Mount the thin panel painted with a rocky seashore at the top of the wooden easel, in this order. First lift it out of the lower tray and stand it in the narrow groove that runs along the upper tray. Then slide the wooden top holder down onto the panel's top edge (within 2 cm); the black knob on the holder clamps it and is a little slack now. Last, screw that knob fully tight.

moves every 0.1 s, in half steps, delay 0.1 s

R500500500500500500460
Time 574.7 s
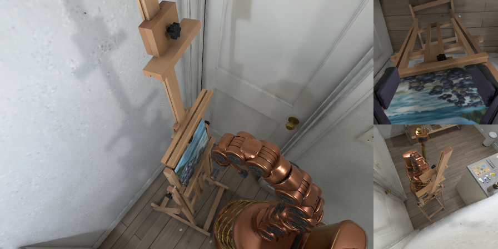C560 R530727325500600500440500420096e577669293

R502496504502492502460
R503492510504480506460
R505486518511466509460
R508480525517454513460
R510476529523446510460
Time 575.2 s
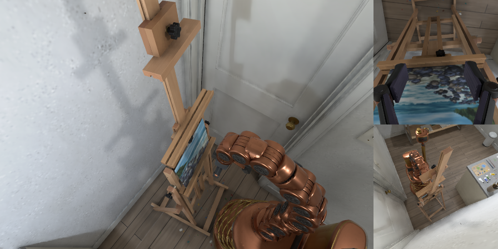C560 R531725328495600505456502410073e580668293

R512478529527444506460
R510478529528444502460
R512478529530446500460
R512478529532446496460
R510476529535448489500
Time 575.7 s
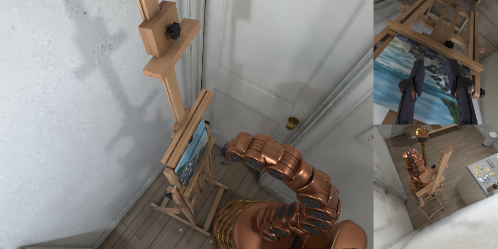C560 R534718337483595526510528404023e593668290

R510478529535450485500
R510478529535450483500
R510476531533452480500
R510478531532454476500
R512478531532454474500
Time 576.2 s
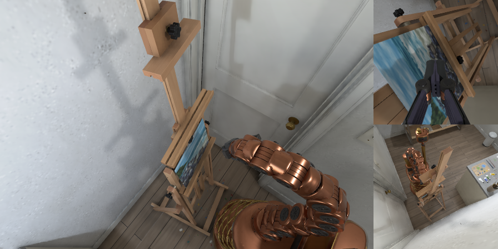C560 R536712344482588544552547428000e597668287

R512478531530454472500
R509476533528454470500
R509476535528454468500
R509476535526452468500
R511478537524452468500
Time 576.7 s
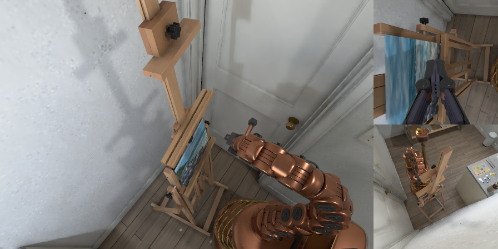C560 R539706353483579559587540472000e600669288

R511478539522450468500
R509476541520450470500
R509474543520448470500
R509476543518448473500
R509476541520448472500
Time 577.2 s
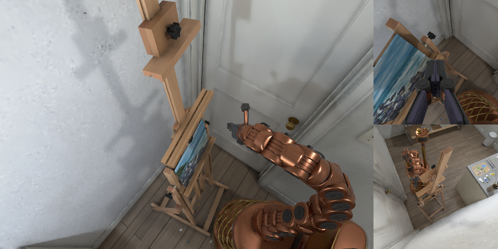C560 R542700364475574563597514522000e606670296

R509476543522448472500
R506484532516462479500
R501494514507484489500
hold
R500500500
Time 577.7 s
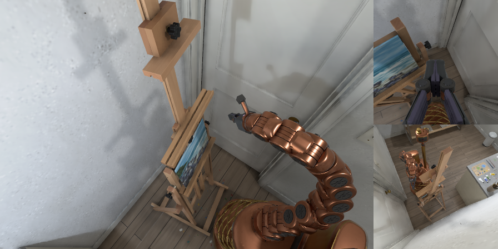C560 R543696372467571562585494552000e612672306

hold
R500502500
R498510500e502512500
R500522500e502524500
R500532500e500534500
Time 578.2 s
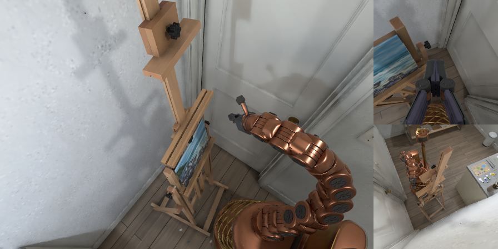C560 R543697372467571563585494552000e612673306

R500540500e502540500
R498548500e504544500
R500548500e504544500
R500544500e502542500
R500540500e502540500
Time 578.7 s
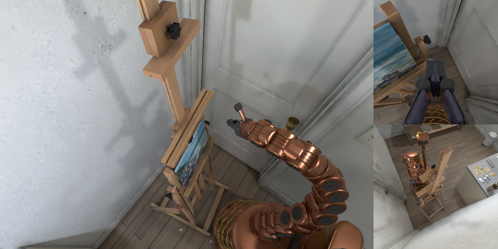C560 R543709372467571563586494551000e612683306

R500538500e500538500
R500538500e502540500
R500538500e500540500
R500538500e500540498
R500540500e500542498
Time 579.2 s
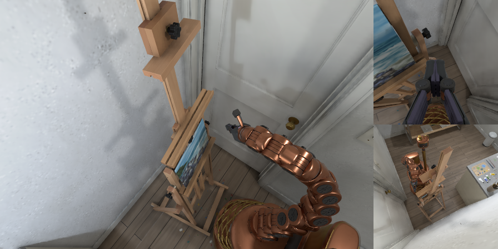C560 R543720372467571563585494551000e613694306

R500542500e502544500
R500540500e500542500
R500540500e500542500
R500542500e500542500
R500542500e500542500
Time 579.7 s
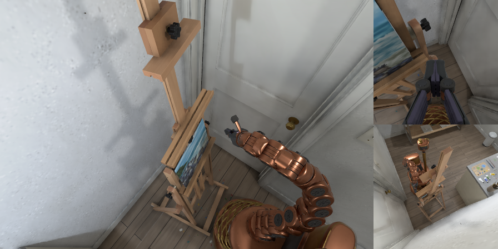C560 R543731372468571563585494551000e612705306

R500542500e500542500
R498542500e500542500
R500540500e500540500
R500538500e500540500
R500538500e500540500
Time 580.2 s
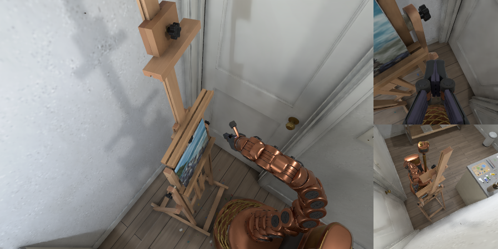C560 R543743371468571563586494551000e612718306

R500536500e498538498
R500526500e496536498
R500514500e498522498
hold
R500502502
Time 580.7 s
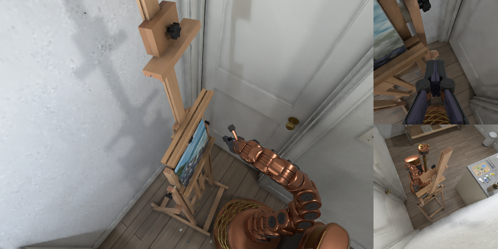C560 R543748371468571563585494552000e612725306

hold
hold
hold
R487506509
R471514518502500502500
R452524530
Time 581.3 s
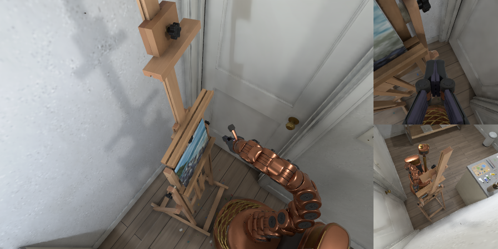C560 R542749372468571563586494551000e611725306

R443528536504500502500
R437532539504498502500
R438530531
R450520498502500502500
R463508465
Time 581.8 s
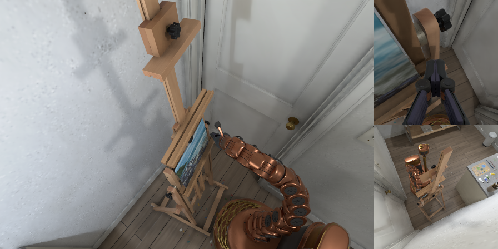C560 R527756381467569564585493552000e598727312

R472500448
R470502444
R472502444
R472502444
R472500444
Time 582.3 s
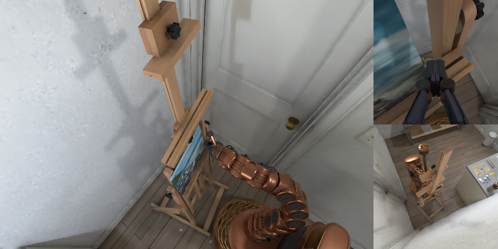C560 R519757369467568565586493551000e593725304

R472500446
R472500446
R474500448
R483500467
hold
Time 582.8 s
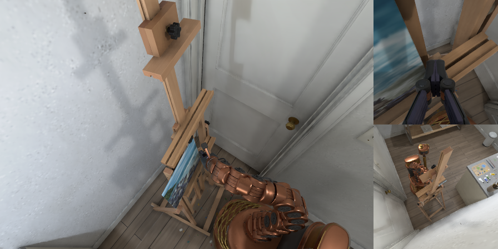C560 R512757354467568565586493551000e588724295

hold
R517492491
R533478480502500502535
R531446462512504503500
R514420447520508502500
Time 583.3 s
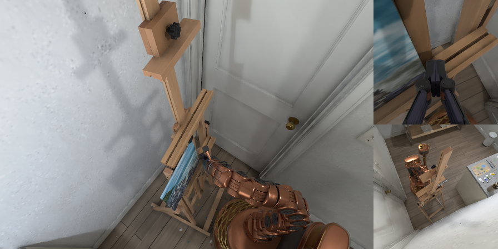C560 R514755350466568565585493552000e591723292

R492406440528512502500
R473402440534514499500
R459408433538514499500
R447414430540512499500
R440426426540510497500
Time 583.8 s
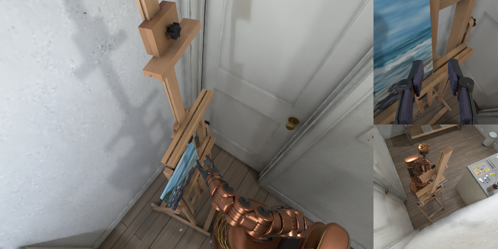C560 R512731335473548583590483540035e583721269

R430432425540506497500
R426438423542504499500
R424446421542504497500
R422448422542504497500
R420454426540506497500
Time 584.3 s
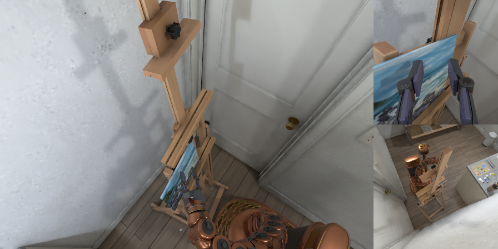C560 R494713314479516597592469525035e559730250

R433464439534508497500
R449476456528508500500e415554488
R457478465526508502500e425548492
R457482465526510500500e421552492
R464490473524514502500e417558494
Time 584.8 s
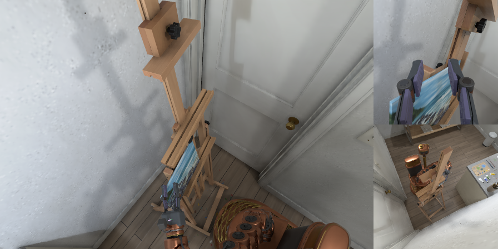C560 R477704298487487598593463507035e530748244

R471500484523520506500e415560496
R473504488523524508500e413562492
R473508490523524508500
R483512493521522508500
R494514502517518509500
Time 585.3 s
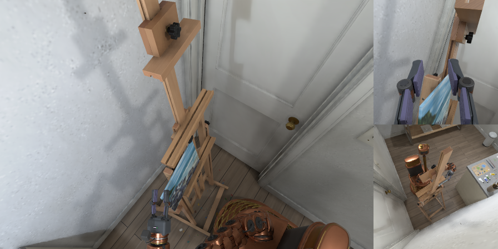C560 R470704294503470595594468486035e511761242

R496516506513518507500
R497516510513518507500
R496518506513518507500
R499514508511514507500e474524498
R500510498e491510493
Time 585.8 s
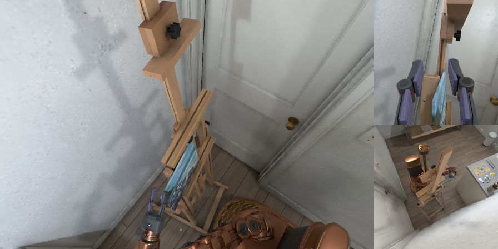C560 R469708296521459589592477468035e500771244

Re500502498
hold
R500500502
R500500502
hold
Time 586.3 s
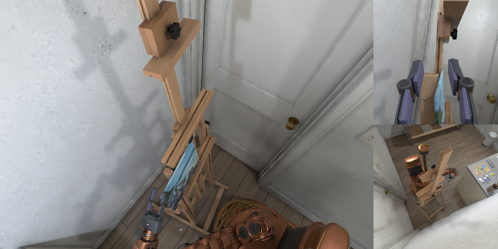C560 R469709295524457587591480465035e499772243

R504502504500502500500e516480499
R506512506e534462497
R509518507500502500500e538462501
R505522510500502498500e528476504
R511518511500502500500e521484506
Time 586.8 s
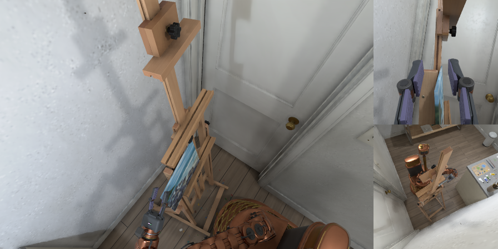C560 R470712297526457586591480463035e505766243

R509522507e516494503
R511518511498502500500e514500505
R511522509500502500500e508510503
R511524511500504500500e506520504
R509524507e504524498
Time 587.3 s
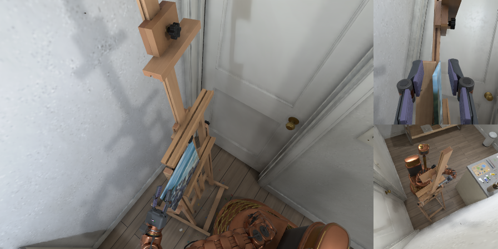C560 R473718299527456585590480461035e510766246

R513528511500504500500e506526502
R517536515502504500500
R519542519502504498500
R520534525500504500500e512540501
R518522527500504500500e505544486
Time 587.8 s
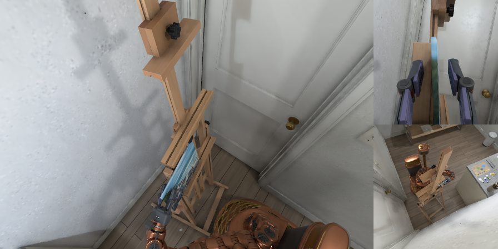C560 R476727303529454584588479458035e513772248

R513510517e501530484
Re504510494
hold
R502498500500500500465
hold
